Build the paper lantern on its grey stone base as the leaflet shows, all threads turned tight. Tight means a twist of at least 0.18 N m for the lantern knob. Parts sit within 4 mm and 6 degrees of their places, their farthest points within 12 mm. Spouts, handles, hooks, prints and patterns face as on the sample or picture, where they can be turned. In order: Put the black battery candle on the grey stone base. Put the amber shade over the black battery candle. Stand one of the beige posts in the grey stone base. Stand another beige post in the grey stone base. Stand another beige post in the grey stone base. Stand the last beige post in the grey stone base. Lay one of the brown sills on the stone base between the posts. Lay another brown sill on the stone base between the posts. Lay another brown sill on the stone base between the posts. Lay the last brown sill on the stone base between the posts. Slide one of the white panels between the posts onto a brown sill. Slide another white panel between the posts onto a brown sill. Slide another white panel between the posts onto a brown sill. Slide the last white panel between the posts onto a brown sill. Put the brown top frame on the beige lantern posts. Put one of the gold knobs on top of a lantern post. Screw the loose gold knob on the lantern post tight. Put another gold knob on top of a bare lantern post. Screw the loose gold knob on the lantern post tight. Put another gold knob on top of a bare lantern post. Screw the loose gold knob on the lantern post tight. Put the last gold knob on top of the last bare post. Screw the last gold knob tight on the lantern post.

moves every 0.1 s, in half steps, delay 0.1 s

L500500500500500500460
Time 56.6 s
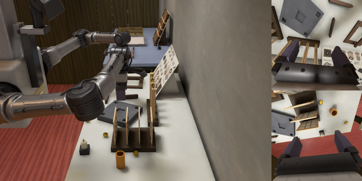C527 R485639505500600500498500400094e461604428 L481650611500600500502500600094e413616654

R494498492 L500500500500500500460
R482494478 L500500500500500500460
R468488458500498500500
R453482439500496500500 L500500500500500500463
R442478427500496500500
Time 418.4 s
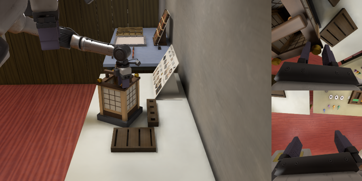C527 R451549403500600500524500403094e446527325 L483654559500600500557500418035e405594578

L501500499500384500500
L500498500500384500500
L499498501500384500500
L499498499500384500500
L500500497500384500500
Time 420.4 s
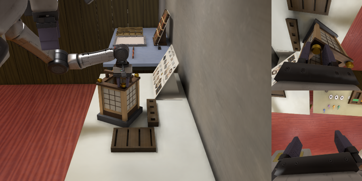C527 R450549403500600500524500403094e446527325 L483653559500600500400500497035e402619555

L500500500500386500500e509520457
L501500499501402499500
L500500500501444501500
L500500500500482500500
L500500503500498500500
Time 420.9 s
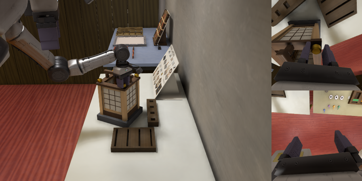C527 R450549403500600500524500403094e446527325 L483654559500600500437500422035e404623545

L500500500
L501500499500500500480
hold
hold
hold
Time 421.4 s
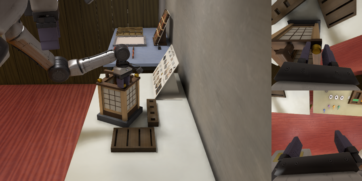C527 R450549403500600500524500403094e446527325 L483653559500600500438500421035e404623545

hold
hold
L500500500500520500500
L500500500500564500500
L500500500500604500500
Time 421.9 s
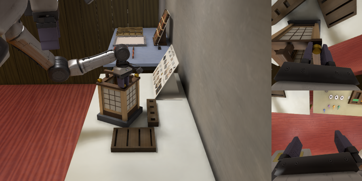C527 R451549403500600500524500403094e446527325 L483653559500600500434500424026e404623546

L500500500500622500500
L500500500500624500500e490472556
L500500500500624500500
L500500500499624499500
L500500500499626499500
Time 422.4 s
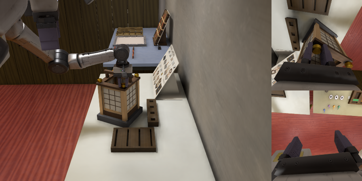C527 R450549403500600500524500403094e446527325 L483654559500600501401500516026e402617558

L500500500500626500500
L500500500500624500500
L500500500499624499500
L500500500499624499500
L501500499500624500500
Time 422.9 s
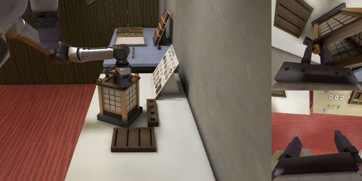C527 R451549403500600500524500403094e446527325 L483654559500600501471500596026e402609567

L500500497499624501500
L500500497499626501500
L499500499499626501500
L499500499499624501500
L499500499499624501500
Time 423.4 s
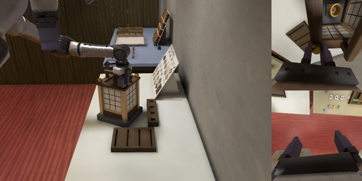C527 R451549403500600500524500403094e446527325 L483654559501600500573499568026e403602573

L499500499499624501500
L500500500499626501500
L500500500499626501500
L499500499499624501500
L499500499499624501500
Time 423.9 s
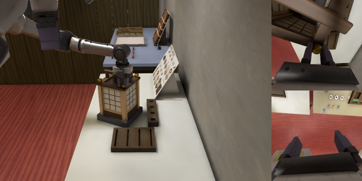C527 R450549403500600500524500403094e446527325 L483654559500600500593500464026e404597577

L499500499500626500500
L499500499500608500500
L500500500501562501500
hold
hold
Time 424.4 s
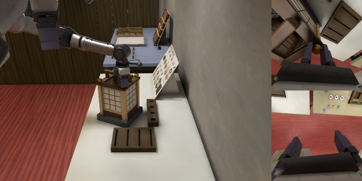C527 R450549403500600500524500403094e446527325 L483654559500600500527500404026e405593578

L499500501500500500510
hold
hold
hold
hold
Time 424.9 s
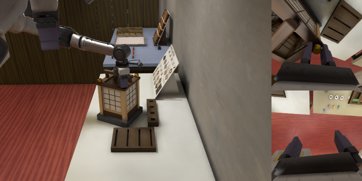C527 R450549403500600500524500403094e446527325 L483654559500600500526500404031e405593579

hold
L500500500500496500500
L500500500500462500500
L500500500500418500500
L501500499500392500500
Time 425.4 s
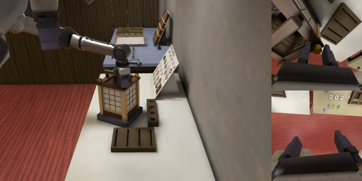C527 R450549403500600500524500403094e446527325 L483654559500600500543500410036e405593578

L501502499500386500500
L500502500500384500500
L500500500500384500500
L500500500500384500500
L500500500500384500500
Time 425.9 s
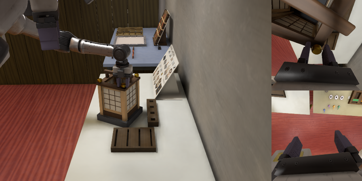C527 R450549403500600500524500403094e446527325 L483654559500600500599500489036e404598576

L499500499500384500500e498514490
L500500500500384500500
L500500500500384500500
L500502500500384500500
L500500500500384500500
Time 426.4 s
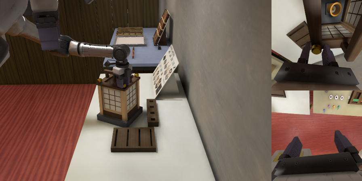C527 R450549403500600500524500403094e446527325 L483654559501600500560500580036e402602573

L500500500500384500500
L500500500500384500500
L500500500500384500500
L500500500500384500500
L500500500500384500500
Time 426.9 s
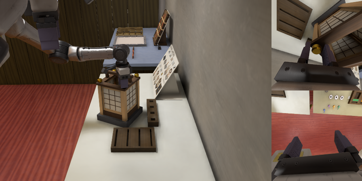C527 R450549403500600500524500403094e446527325 L483654559501600500461500592036e401609567

L501500499500384500500
L501500499500386500500
L500500500500386500500
L499502501500384500500
L499500499500384500500
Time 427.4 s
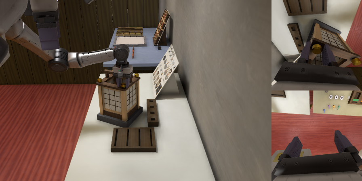C527 R450549403500600500524500403094e446527325 L483654559500600500401500515036e402616559

L500500497501384501500e508524458
L501500499501384501500
L501500501500388500500
L500500500500422500500
L499500499500466500500
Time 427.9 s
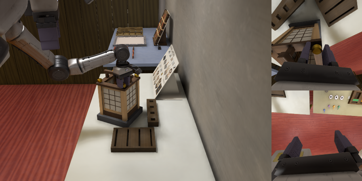C527 R451549403500600500524500403094e446527325 L483654559500600500435500424036e404623547

hold
hold
L500500500500500500480
hold
hold
hold
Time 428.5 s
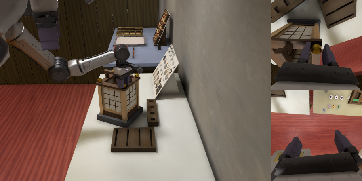C527 R450549403500600500524500403094e446527325 L483654559500600500441500419036e404624545

hold
hold
L500500500500504500500
L500500500500540500500
L500500500500588500500
